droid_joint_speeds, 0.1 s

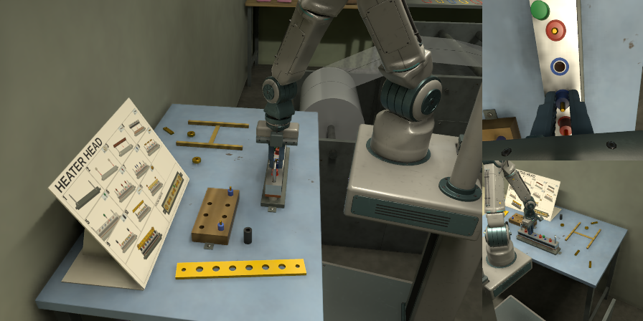R joints -50 30 -40 139 51 25 46, 374 83 83, 0 1 -100, -99 -17 0, 14. Torso joints 550. Base. Camera 162 1023 702, 27 -80 -54, -95 -32 -1

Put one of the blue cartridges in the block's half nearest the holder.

[0.00, 0.00, 0.00, 0.00, 0.00, 0.00, 0.00, 0.74, 0.000, 0.000, 0.000, 0.00]
